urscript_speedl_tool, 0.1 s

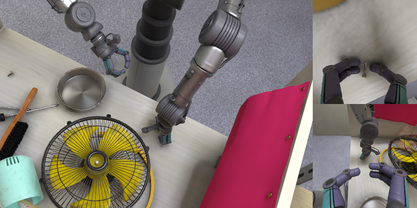R 34 737 453, 70 51 -50, -49 -17 -85, 13, tips 0 -13 84, 8 12 85, -8 12 85. L 152 915 356, 0 100 0, -32 0 95, 14, tips 0 13 84, 8 -12 85, -8 -12 85. Camera 913, 14 89 44, 99 -15 0

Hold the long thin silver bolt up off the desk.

speedl(in_tool([0.003, -0.002, 0.012, -0.05, 0.18, 0.31]), a=5) # right
rq_move(215) # right
set_thumb([0.000, 0.000, 0.000]) # right
set_index([0.000, 0.000, 0.000]) # right
set_middle([0.000, 0.000, 0.000]) # right
speedl(in_tool([0.001, 0.001, 0.012, 0.00, 0.00, 0.00]), a=5) # left
rq_move(212) # left
set_thumb([0.000, 0.000, 0.000]) # left
set_index([0.000, 0.000, 0.000]) # left
set_middle([0.000, 0.000, 0.000]) # left
